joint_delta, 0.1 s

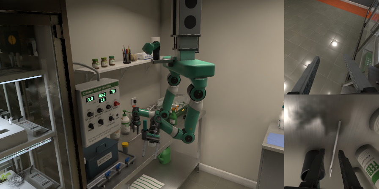R joints 15 8 95 162 99 -62, 297 -358 993, -2 -32 -95, 69 -69 22, 33. L joints -12 2 125 129 102 65, 338 315 1164, 38 70 -61, 92 -33 20, 59. Torso joints 501. Base. Camera 601 1392 1869, -20 -94 -28, -98 22 -3

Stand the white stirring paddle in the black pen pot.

R536605329502507500500 L500501499499501500500 B500500500
